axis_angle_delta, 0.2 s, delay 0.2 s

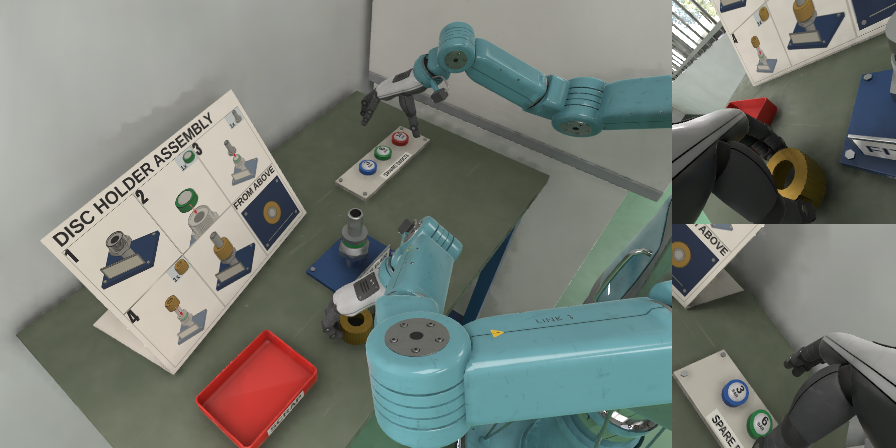R 643 -106 982, 0 0 -100, 98 22 0, 96, tips 15 -12 123, 21 106 124, 4 106 125. L 457 285 879, -1 0 -100, -63 -78 1, 51, tips 15 -12 124, 21 -79 125, 4 -78 125. Camera 232 637 1607, 40 -53 -75, -80 -60 0

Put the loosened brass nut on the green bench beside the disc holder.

right position: 0.0 0.0 0.0
left position: 0.0 0.0 -0.3; rotation: -0.57 -0.79 0.21 0.3; gripper: 3.6; thumb: 0.2 -2.8 -0.5; index: -0.1 1.7 -0.3; middle: 0.0 1.1 -0.3
